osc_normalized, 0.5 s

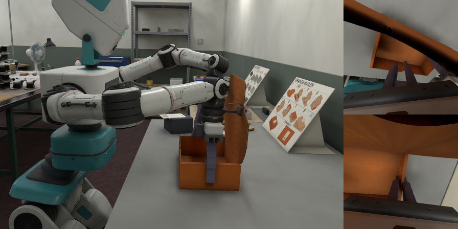R 490 -257 40, 1 -9 -100, 4 -100 9, 12. L 456 -65 113, -24 -33 -91, 56 -82 14, 22. Base. Camera 418 -1121 421, -5 97 -22, 100 6 2

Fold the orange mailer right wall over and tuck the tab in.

[0.000, 0.000, 0.000, 0.000, 0.000, 0.000, 0.88, -0.048, -0.279, 0.019, -0.290, 0.226, 0.417, 0.73, 0.000, 0.000, 0.000]
